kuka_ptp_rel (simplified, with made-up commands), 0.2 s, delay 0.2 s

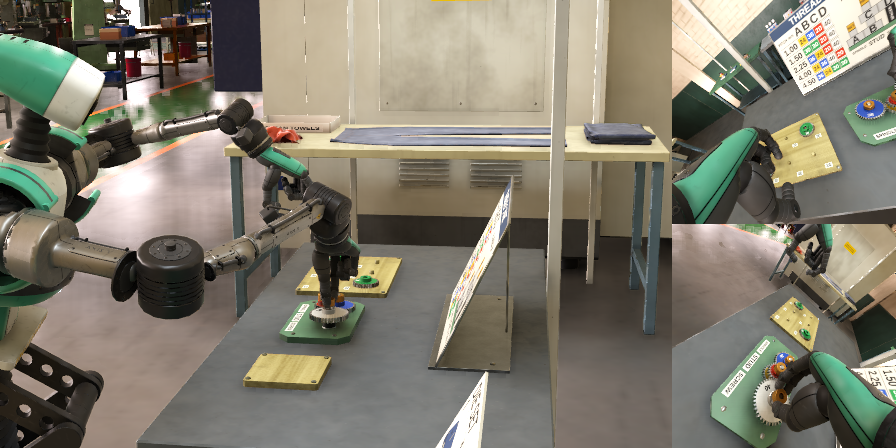R joints 93 27 -71 78 96 -68 -33, 596 4 69, 0 1 -100, 19 98 1, 14, tips 15 33 124, 24 61 125, 6 63 125, -10 43 56, -22 41 51. L joints 116 79 -85 117 76 -73 40, 539 309 158, -1 0 -100, -100 0 1, 21, tips 17 -22 106, 17 -72 108, 6 -44 74, -10 -41 66, -21 -39 60. Torso joints 141. Camera 497 -1736 619, 6 97 -23, 100 -7 -2

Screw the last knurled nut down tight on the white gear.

R: PTP_REL {A1 1.84, A2 2.41, A3 -3.73, A4 8.51, A5 -15.03, A6 2.38, A7 30.75}
R: GRIP(0.3)
L: PTP_REL {A1 -0.03, A2 -0.05, A3 -0.02, A4 -0.10, A5 0.01, A6 0.04, A7 -0.05}
L: GRIP(21.7)
